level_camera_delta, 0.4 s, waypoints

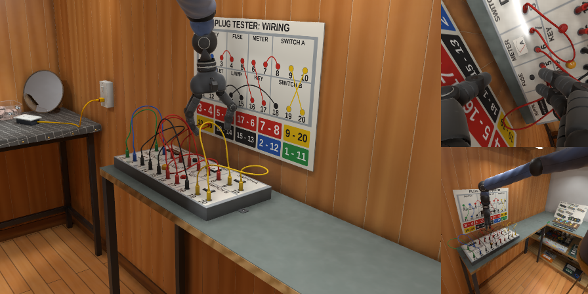R -23 376 1418, 9 100 2, -97 9 -23, 79, tips 0 -52 177, 15 50 178, -15 50 178. Base. Camera 546, 0 30 95, 100 -1 0

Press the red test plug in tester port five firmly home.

R500549500500500505499t500500500 B500500500
